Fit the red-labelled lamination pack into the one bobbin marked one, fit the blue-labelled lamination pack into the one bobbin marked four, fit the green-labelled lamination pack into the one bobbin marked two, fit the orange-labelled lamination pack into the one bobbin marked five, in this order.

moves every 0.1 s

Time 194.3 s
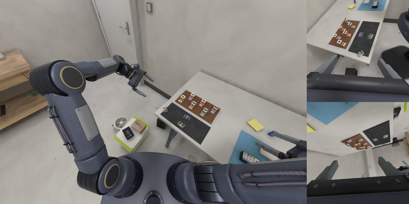C551 R629617292469557576407497464110e585536250 L494616370573567488461526411110e436546306

R499499499 L499499499
R499501502500498498500
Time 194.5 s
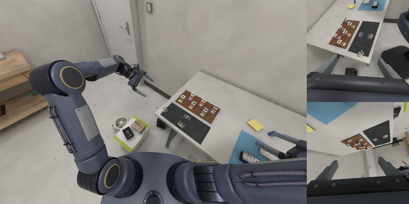C551 R629617292469558576407498463110e585536250 L494616370573567488461525411110e436546306

R499503507499495496500
R498505512499491493500
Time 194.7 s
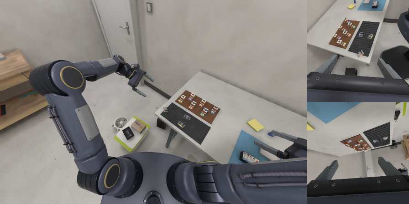C551 R629618294468559574408500460110e585536250 L494616370573567488461525411110e436546306

R497507517499488490500
R498509520498486489500
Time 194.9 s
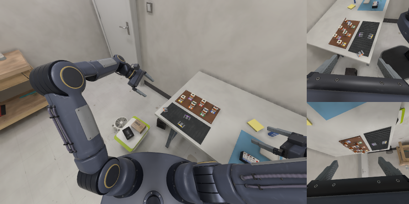C551 R628621299465563569414508450110e586536250 L494616370573567488461525411110e436546306

R498509521498486488500
R498509520498486488500
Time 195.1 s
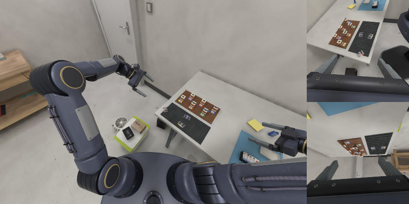C551 R628622302464566566419512443110e587537251 L494616370573567488461525411110e436546306

R497509520498485488495
R498509520498486488500
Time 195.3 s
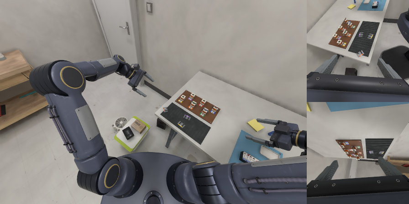C551 R627625308462571559430520432110e589537251 L494616370573567488461525411110e436546306

R498509520498486488485
R498510520498486488500
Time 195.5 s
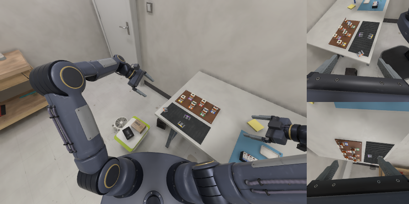C551 R627627313463576554440525424100e590538252 L494616370573567488461526411110e436546306

R498510520498486488477
R498510520498486488500
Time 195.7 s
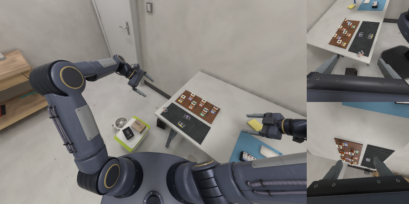C551 R627630318464580549451528418085e592539253 L494616370573567488461526411110e436546306

R498510521499486488491
R498509521499486488500
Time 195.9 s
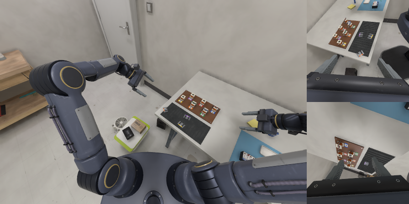C551 R626632323466583544463532413076e594540255 L494616370573567488461526411110e436546306

R497510521498485488490
R497510520498486488500
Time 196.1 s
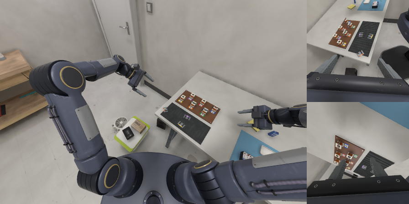C551 R626634326468586540473533409065e596541257 L494616370573567488461526411110e436546306

R497510520498486488493
R498510520498486487500
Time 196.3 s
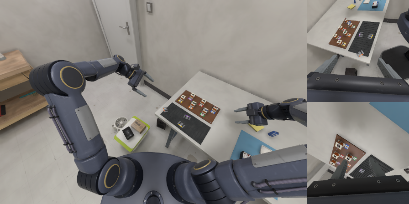C551 R625636331472589536486533407058e598543259 L494616370573567488461526411110e436546306

R498510521498485488500
R498510520498486488500
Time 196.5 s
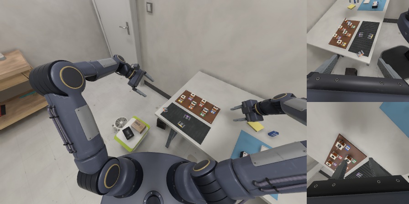C551 R625639337478593530503532405058e599544262 L494616370573567488461526411110e436546306

R498511521498486488500
R497510521499485488500
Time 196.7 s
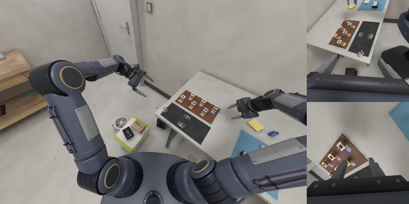C551 R625642342483595527516530406058e600546266 L494616370573567488461526411110e436546306

R498510520499486488500
R498510520498486488500
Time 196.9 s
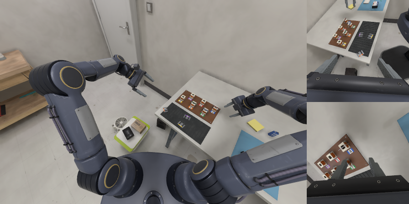C551 R624645346489596524529527408058e601547270 L494616370573567488461526411110e436546306

R498511520498486488500
R498511520498486488500e504509519
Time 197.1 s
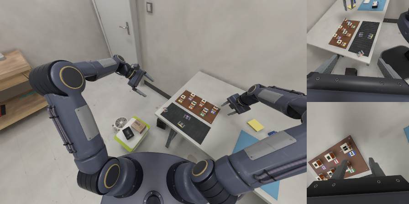C551 R624647351495597522541522412058e602549274 L494616370573567488461525411110e436546306

R498511520498486488500
R497511521498485488500
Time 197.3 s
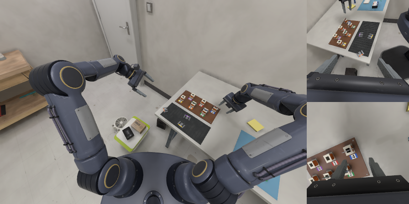C551 R624650355502598520553516417058e602551278 L494616370573567488461526411110e436546306

R497511521499485488500
R498511520499486488500
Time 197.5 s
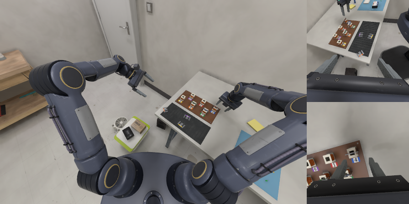C551 R623653360508598520563510423058e602553283 L494616370573567488461525411110e436546306

R498511519498487489500
R498510516498489491500
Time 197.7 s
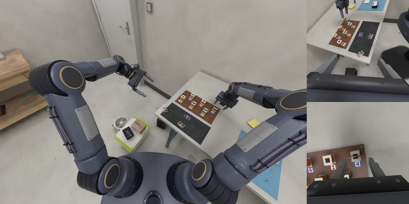C551 R623655365514597519571504430058e601555288 L494616369573567488461525411110e436546306

R498509510499493494500
R499507504500496496500
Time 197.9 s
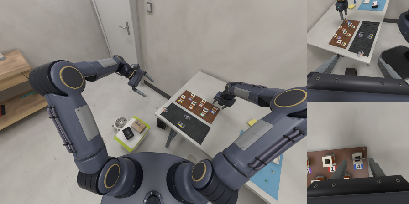C551 R622658366517597519574500433058e600556291 L494616369573567488461525411110e436546306

hold
hold
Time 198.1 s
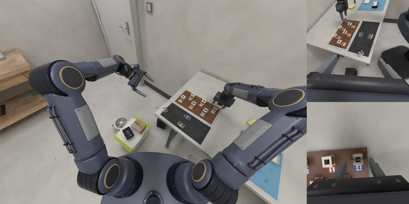C551 R623658367518596520575500434058e600557291 L494616369573567488461525411110e436546306

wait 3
R499498498
hold
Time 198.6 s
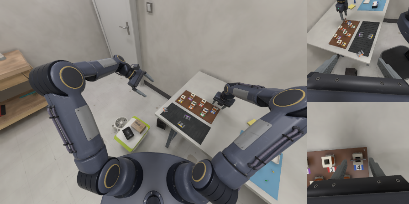C551 R622658366518596520575500433058e600556291 L494616369573567488461525411110e436546306

hold
R500501499
